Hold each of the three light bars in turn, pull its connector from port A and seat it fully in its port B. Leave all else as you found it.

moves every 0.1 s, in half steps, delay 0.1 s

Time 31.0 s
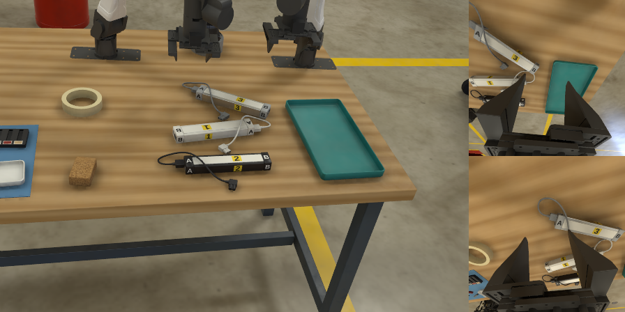C539 R495681567501600502599499513075 L553667566498600500600502509075

hold
R496500493499490503500 L494500489494496506500
R489502483498472505500 L484502474484488513500
R485502463498442505500 L469508442469478523500
R485504438497408506485 L453514403452466534500
R489506406495376507500 L443508367436452550500
R492510382493350508500 L437496334421442564500
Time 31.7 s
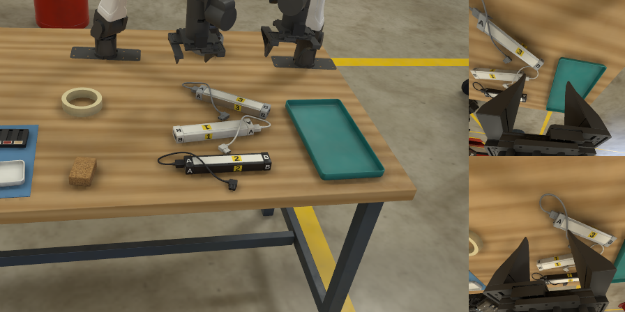C539 R495681562500600501591499541060 L550670559490599488598512518075

R499512365491334509500 L439476320413436575500
R507514356490328512500 L447452318408438583469
R516516351492328515500 L455424334405442586500
R524522349491332518500 L467398357404450589500
R526532357492346520500 L478376390407458590500
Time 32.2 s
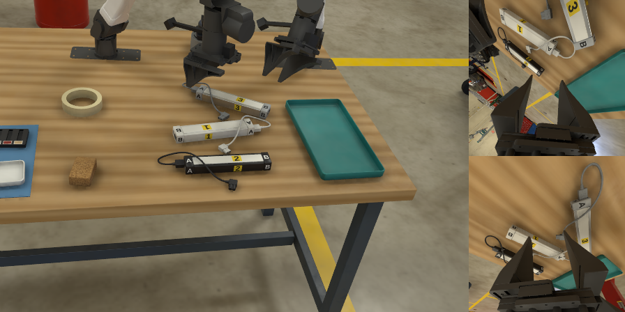C539 R500683538502600493525506597060 L545672536470576442575557535044

R522544375495366521500 L489356420407466590500
R516552401497396520500 L501354454413474584500
R508554430500432518500 L509360484420482576500
R503548455502462512500 L514382504435490561500
R503536471501484506500 L513410516450494547500
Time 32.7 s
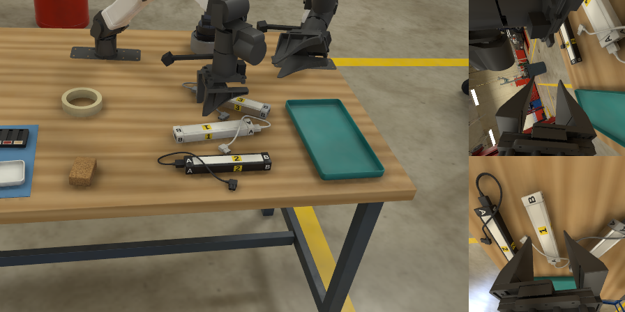C539 R505690522499600491468508595060 L546659529462531413538591516044

R501522481 L509440518467498531500
L505468518481500519500
R501510486496500502500 L505484513489500510500
L503492510
hold
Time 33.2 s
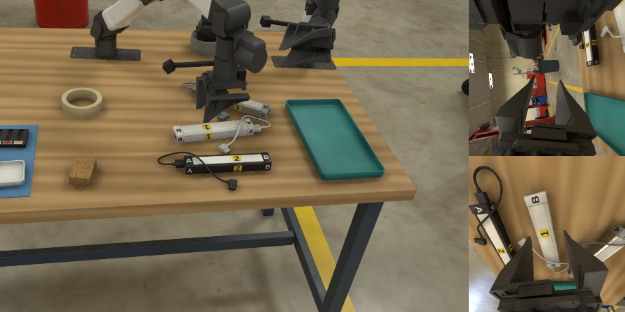C539 R505692522498600492466507594060 L548655531461518410528596507044

L501490506496502505500
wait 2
R498520483500498504500
R495532478502496508500
R499550469
R501568463
R498576471505498509500
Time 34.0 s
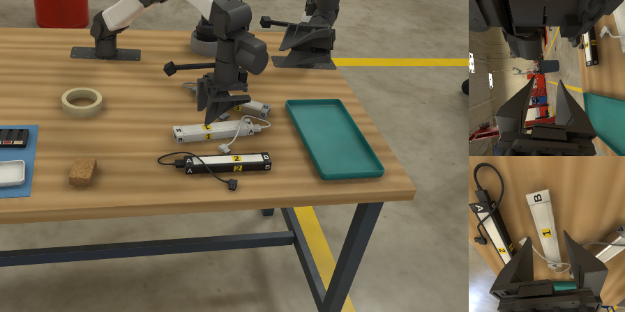C539 R506694520498600492466507594060 L548655531461518410528596507044

R498574479504502507500
R499560485503502505500
R502546487501502502500
R502536487
R501530488501502502500
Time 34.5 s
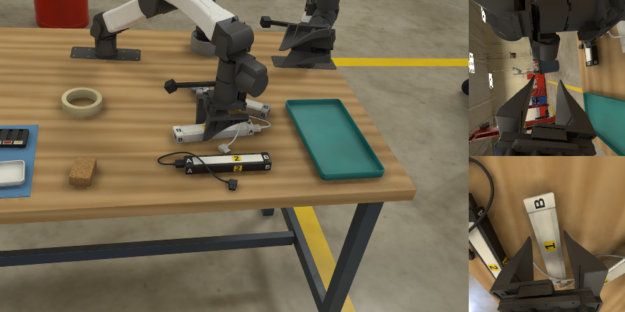C539 R506703519494600496466502594060 L548655531461518410528596507044

R500528491
hold
hold
R499516489500502500460
R500516491500502500460
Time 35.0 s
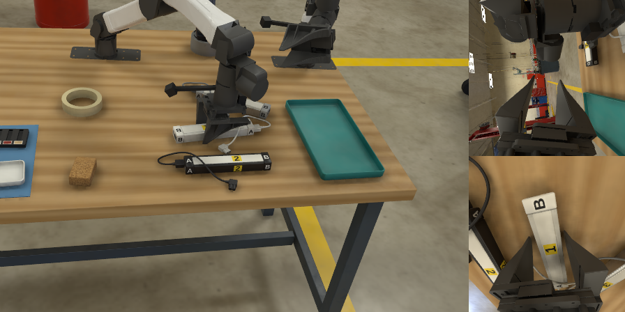C539 R506705519494600497466501594060 L548655531461518410528596507044

R500516491500502500460
R500516491500502500460
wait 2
R496476493496500497500 L498488505
R495440496492496493500 L490488507495506503500
R494412501493490488500 L452492521494518501500
R486380507495480478500 L405496539493534499500
R459330508495468460500 L353494564490552498500
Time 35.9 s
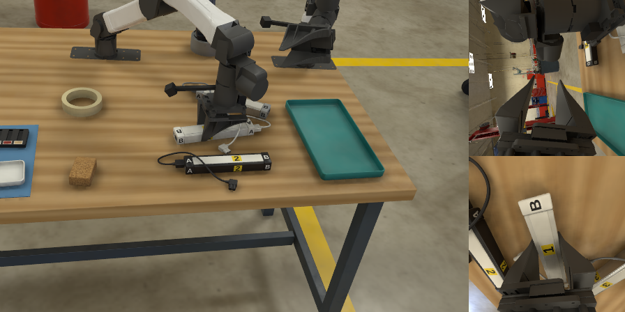C539 R505703519494600496465501593040 L546655532459518411528596506044

R429290506492460446500 L321492581488562499500
R402286498486462439500 L350494572490554498500
R395310490479468443500 L399494549490538498500
R419372493480478458500
R458438502490486476500 L480482504
